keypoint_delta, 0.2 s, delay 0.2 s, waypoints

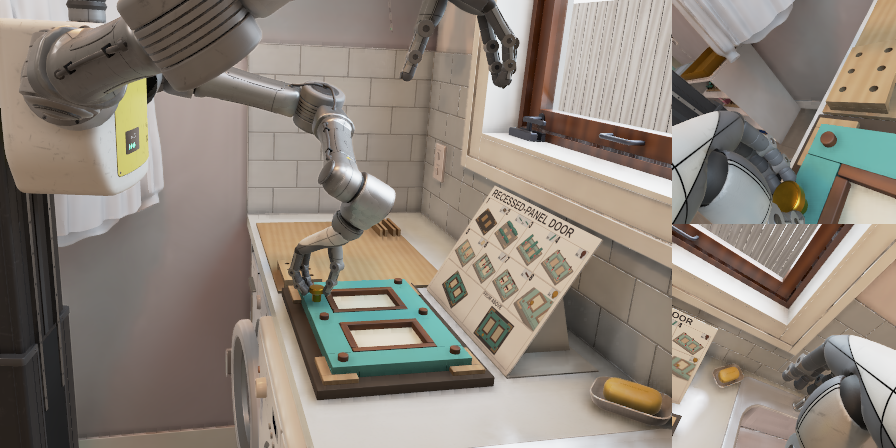R 157 33 839, 0 100 0, 100 0 -5, 104, tips 9 -10 133, 25 112 135, 7 113 135, -11 113 131. L -14 484 1184, 0 100 -1, 92 -1 -40, 25, tips 15 -31 134, 25 -73 135, 6 -73 135, -12 -68 132. Base. Camera 560, 1 28 96, 100 -5 0

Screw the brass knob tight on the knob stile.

R500500501 L498499497469500491531499513t501487497i499507498m500506498r500499499 B500500500
